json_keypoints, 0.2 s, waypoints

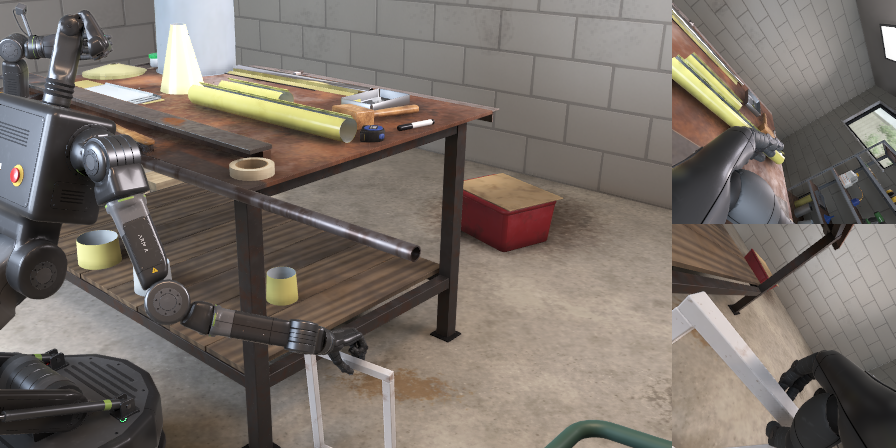R 476 -595 387, 37 -24 -90, 92 20 33, 30, tips 15 26 124, 23 72 125, 6 71 125, -10 40 66, -21 39 59. L 394 266 1088, 8 -99 8, -99 -7 7, 96, tips 15 12 123, 21 -106 124, 4 -106 125, -13 -107 122, -28 -104 102. Camera -768 -1637 1410, 70 61 -38, 66 -75 -1
{"right": {"points": [431.0, -566.2, 494.7, 452.3, -599.9, 378.7, 498.8, -589.9, 395.3], "thumb": [15.2, 26.2, 123.9], "index": [23.3, 71.6, 125.1], "middle": [6.0, 71.4, 124.9], "ring": [-9.8, 40.4, 65.5], "little": [-21.4, 39.1, 59.3]}, "left": {"points": [384.5, 385.4, 1078.5, 336.1, 261.9, 1091.8, 451.5, 270.3, 1083.6], "thumb": [15.0, 12.0, 123.1], "index": [21.1, -105.7, 124.2], "middle": [4.0, -106.2, 125.3], "ring": [-12.6, -106.9, 121.5], "little": [-28.1, -104.4, 102.2]}}

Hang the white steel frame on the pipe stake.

{"right": {"points": [438.6, -571.0, 476.3, 461.5, -604.6, 361.1, 504.4, -595.4, 376.3], "thumb": [14.7, 26.3, 124.9], "index": [24.0, 68.1, 125.8], "middle": [6.0, 67.1, 125.5], "ring": [-9.9, 40.9, 65.9], "little": [-21.1, 39.1, 60.2]}, "left": {"points": [384.5, 385.4, 1078.3, 336.1, 261.9, 1091.5, 451.5, 270.3, 1083.5]}}
